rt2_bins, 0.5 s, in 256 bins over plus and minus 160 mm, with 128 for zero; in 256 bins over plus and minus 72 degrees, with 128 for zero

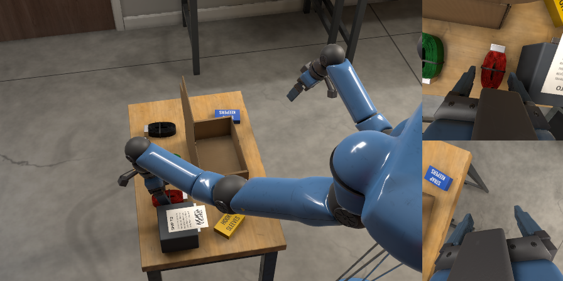R 618 -280 134, 42 0 -91, 0 -100 0, 94. L 640 301 44, -14 -22 -97, -84 55 0, 74. Base. Camera -180 803 1351, 51 -43 -75, -66 -75 -1

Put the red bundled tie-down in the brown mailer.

0 128 128 128 128 128 128 0 126 126 109 128 128 128 163 128 128 128
